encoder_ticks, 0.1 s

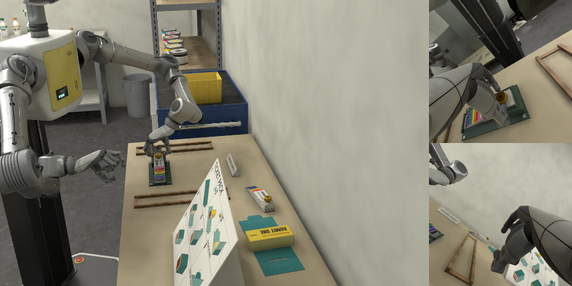R joints 40 58 -120 128 -75 -92 115, 382 -164 136, 76 18 -63, 58 26 77, 28, tips 15 20 122, 17 81 124, 7 47 80, -11 44 71. L joints 51 51 -77 95 -75 75 74, 403 163 47, -1 1 -100, 87 49 0, 20, tips 16 -25 122, 17 -76 123, 7 -47 80, -11 -44 71. Torso joints 843. Base. Camera 1031 -1451 856, -21 89 -40, 98 22 -2
2498,2710,681,3503,1195,999,3357,28,15,20,122,17,81,124,7,47,80,-11,44,71,2627,2632,1170,3133,1195,2904,2888,20,16,-25,122,17,-76,123,7,-47,80,-11,-44,71,843,0,0,2048

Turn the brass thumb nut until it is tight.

2498,2709,682,3503,1196,998,3356,28,14,20,122,17,81,124,7,47,80,-11,44,70,2559,2700,1213,3191,1195,2739,3087,20,15,-25,122,17,-76,124,7,-48,79,-10,-44,70,843,0,0,2048
